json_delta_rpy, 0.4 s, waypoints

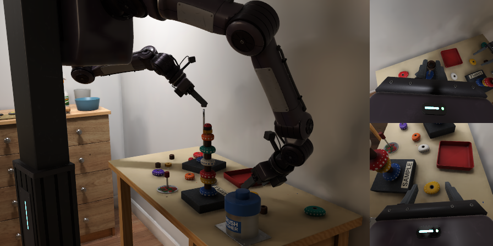R 387 -355 813, 13 72 -68, 98 -18 0, 71. L 498 -31 1023, 54 -46 -70, -65 -76 0, 20. Base. Camera -467 -968 1214, 67 72 -20, 73 -68 -2

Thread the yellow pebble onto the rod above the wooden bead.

{"right": {"position": {"x": 0.0, "y": 0.1, "z": 0.1}}, "left": {"position": {"x": 1.1, "y": 1.1, "z": -12.2}, "grip": 0.00}, "base": {"forward": -0.1, "left": -0.2, "turn_left": 0.0}}
